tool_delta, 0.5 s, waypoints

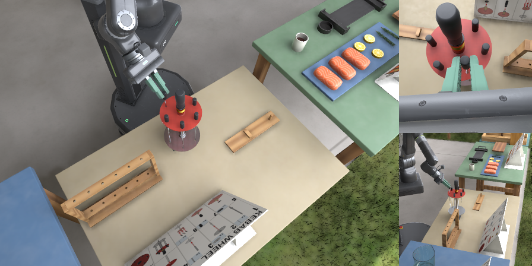R -90 683 480, 53 73 -43, -63 0 -77, 12. Base. Camera 1000, 3 89 45, 100 -3 0

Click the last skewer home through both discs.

R468499534500500500488 B500500500
